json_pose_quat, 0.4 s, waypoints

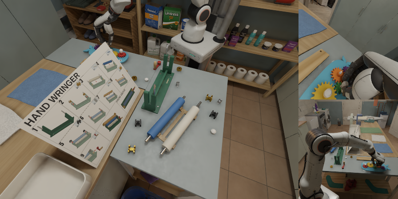R 615 -291 85, 1 -1 -100, 48 -88 1, 11, tips 21 50 176, 34 84 178, 9 82 177, -14 60 80, -31 59 73. Base. Camera 984 503 593, -40 -43 -81, -73 68 0
{"arm": {"position": [0.615, -0.291, 0.085], "rotation": [0.004, 0.969, 0.249, 0.002], "gripper": 0.011, "thumb": [0.021, 0.050, 0.176], "index": [0.034, 0.084, 0.178], "middle": [0.009, 0.082, 0.177], "ring": [-0.014, 0.060, 0.080], "little": [-0.031, 0.059, 0.073]}, "base": [0.000, 0.000, 0.000]}

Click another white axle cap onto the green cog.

{"arm": {"position": [0.615, -0.290, 0.077], "rotation": [0.000, 0.969, 0.249, 0.003], "gripper": 0.000, "thumb": [0.023, 0.069, 0.170], "index": [0.032, 0.073, 0.174], "middle": [0.008, 0.074, 0.174], "ring": [-0.015, 0.061, 0.079], "little": [-0.030, 0.059, 0.073]}}
